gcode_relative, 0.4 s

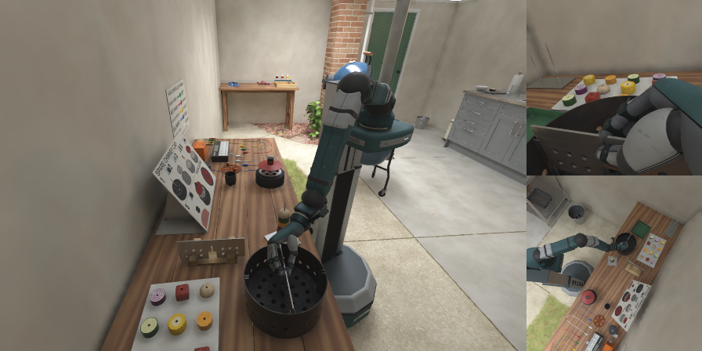R 352 -652 953, 71 -36 -60, -41 -91 6, 0, tips 15 39 124, 24 53 125, 6 52 125. Base. Camera 699 -927 1488, -75 44 -48, 50 87 2

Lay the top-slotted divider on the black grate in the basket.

G91 G1 X-0.3 Y0.0 Z-17.5
